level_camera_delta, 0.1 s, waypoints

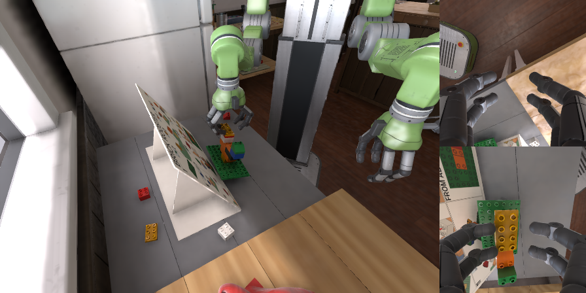R 10 420 556, 0 100 0, 92 0 39, 42, tips 18 -29 130, 18 29 131, -18 29 130, -18 -29 130. L 353 402 356, 1 100 0, -8 0 -100, 46, tips 18 31 147, 18 -31 146, -18 -31 146, -18 30 146. Base. Camera 559, -3 66 75, 100 5 0

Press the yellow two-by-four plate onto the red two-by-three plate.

R502500499500500500499t500500500i500500500m500500500r500500500 L501501499500498501501t500500500i500500500m500500500r500500500 B506538435
